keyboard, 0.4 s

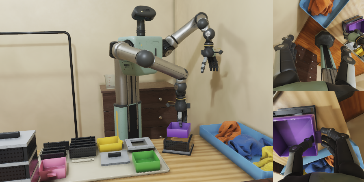R 265 477 1524, 2 100 -3, 34 2 94, 13, tips 0 -17 145, 23 14 146, 0 15 147, -23 13 146. L 476 162 1695, 0 100 0, -72 0 -69, 126, tips 0 76 145, 23 -74 147, 0 -74 147, -23 -74 147. Base. Camera 607, -1 17 99, 100 3 0

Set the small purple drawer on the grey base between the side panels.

R> f19 e1 x13
